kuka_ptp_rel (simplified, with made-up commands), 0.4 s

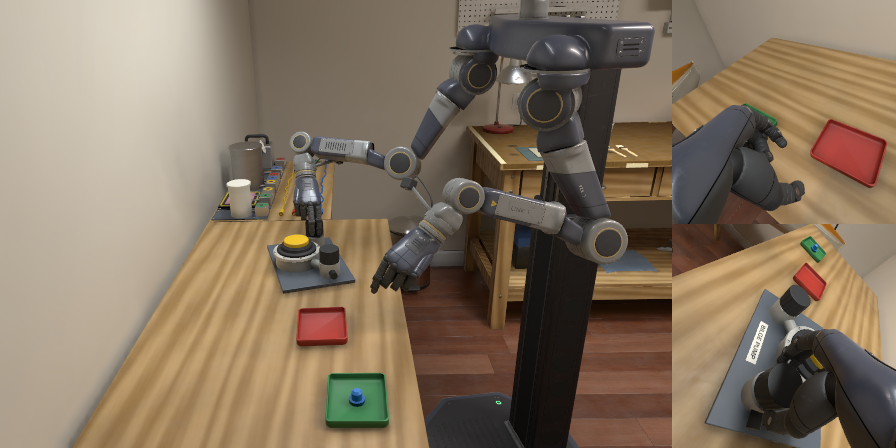R joints 0 42 33 56 13 -107 -109, 521 -227 80, 0 0 -100, 2 100 0, 57, tips 14 11 124, 24 82 126, 6 83 126, -10 41 59, -22 40 53. L joints -38 -20 40 124 0 -64 60, 420 252 145, 33 -33 -88, -70 -71 0, 29, tips 15 -16 125, 15 -77 125, 6 -43 75, -10 -40 66, -21 -39 59. Torso joints 729. Base. Camera 629 1219 692, -11 -92 -39, -99 13 -3

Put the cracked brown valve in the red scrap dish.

R: PTP_REL {A1 -19.43, A2 -15.85, A3 14.19, A4 26.11, A5 0.18, A6 22.83, A7 44.64}
R: GRIP(57.1)
R: SET_middle({middle_x 0.0, middle_y -1.4, middle_z 0.0})
R: SET_ring({ring_x 0.1, ring_y -1.0, ring_z 4.2})
R: SET_little({little_x -0.2, little_y 0.3, little_z 1.0})
L: PTP_REL {A1 -0.05, A2 0.15, A3 0.04, A4 -0.01, A5 -0.06, A6 -0.14, A7 -0.06}
